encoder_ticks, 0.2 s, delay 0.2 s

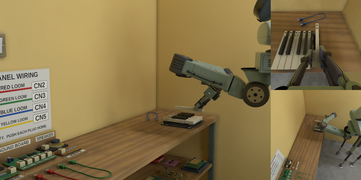R joints 7 109 93 129 114 97 -119, 496 -405 92, 64 -21 -74, -31 -95 0, 21. Torso joints 618. Base. Camera 379 1469 440, 25 -96 -14, -97 -25 0
2132,3285,3102,3516,3347,3149,693,21,618,0,0,2048

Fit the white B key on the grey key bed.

2128,3279,3114,3537,3353,3155,670,0,618,0,0,2048
